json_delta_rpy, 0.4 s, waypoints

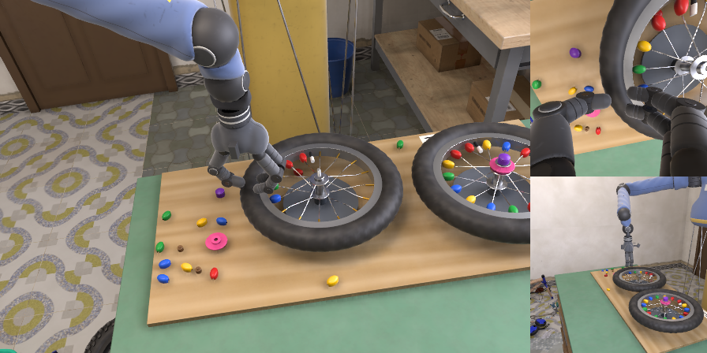R 635 -259 116, -3 3 -100, 41 91 2, 21, tips 0 -23 159, 15 21 160, -15 21 160. Camera 1359 -313 789, -74 9 -67, 22 97 -11

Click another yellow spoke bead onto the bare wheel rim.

{"arm": {"position": {"x": -6.4, "y": -34.2, "z": -0.6}, "rotation": {"roll": -0.7, "pitch": -0.4, "yaw": 28.6}, "thumb": {"thumb_x": 0.0, "thumb_y": 0.3, "thumb_z": -0.1}, "index": {"index_x": 0.0, "index_y": 0.1, "index_z": -0.1}, "middle": {"middle_x": 0.0, "middle_y": 0.5, "middle_z": -0.7}}}
